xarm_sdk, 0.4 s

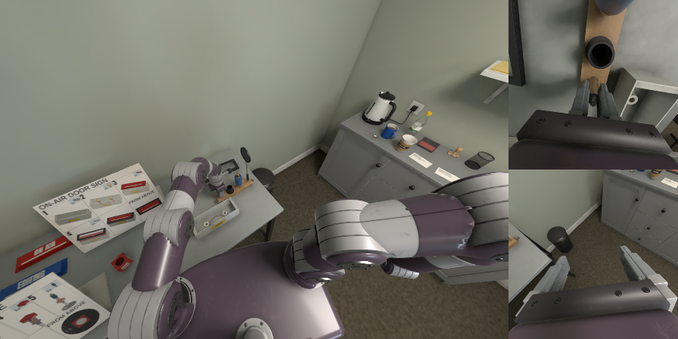R 144 -463 311, 67 -38 -65, -41 -91 10, 94. L 542 35 65, 1 0 -100, -95 -32 -1, 19. Base. Camera 14 -22 920, 59 -16 -79, -27 -96 0
right.set_servo_cartesian([143.6, -462.8, 311.5, 171.0, -49.2, -17.7])
right.set_gripper_position(850)
left.set_servo_cartesian([542.3, 35.2, 64.8, -179.5, 0.1, -71.2])
left.set_gripper_position(176)
base.move(0.0, 0.0, 0.0)

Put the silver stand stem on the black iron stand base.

right.set_servo_cartesian([144.2, -462.8, 311.4, 170.9, -49.3, -17.6])
left.set_servo_cartesian([542.6, 35.7, 104.1, -179.4, 0.1, -71.1])
left.set_gripper_position(0)
base.move(0.2, -0.1, 0.0)
